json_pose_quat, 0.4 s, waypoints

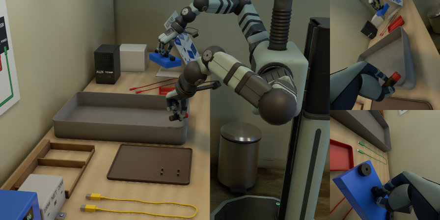R 498 -294 162, 18 -24 -95, 79 62 0, 7, tips 12 25 104, 16 44 105, 5 45 106, -9 37 47. L 380 266 111, 0 0 -100, -64 77 0, 5, tips 12 -27 104, 13 -52 105, 5 -38 53, -8 -37 47. Base. Camera 289 1391 630, 11 -91 -40, -99 -12 1
{"right": {"position": [0.498, -0.294, 0.162], "rotation": [0.136, 0.434, 0.888, -0.066], "gripper": 0.007, "thumb": [0.012, 0.025, 0.104], "index": [0.016, 0.044, 0.105], "middle": [0.005, 0.045, 0.106], "ring": [-0.009, 0.037, 0.047]}, "left": {"position": [0.380, 0.266, 0.111], "rotation": [0.001, 0.339, -0.941, -0.001], "gripper": 0.005, "thumb": [0.012, -0.027, 0.104], "index": [0.013, -0.052, 0.105], "middle": [0.005, -0.038, 0.053], "ring": [-0.008, -0.037, 0.047]}, "base": [0.000, 0.000, 0.000]}

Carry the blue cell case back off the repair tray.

{"right": {"position": [0.622, -0.374, 0.167], "rotation": [0.131, 0.498, 0.854, -0.076], "gripper": 0.000, "thumb": [0.012, 0.043, 0.098], "index": [0.016, 0.032, 0.100], "middle": [0.005, 0.038, 0.103]}, "left": {"position": [0.381, 0.267, 0.111], "rotation": [0.001, 0.339, -0.941, 0.000], "gripper": 0.000, "thumb": [0.013, -0.042, 0.099], "index": [0.016, -0.037, 0.099]}}
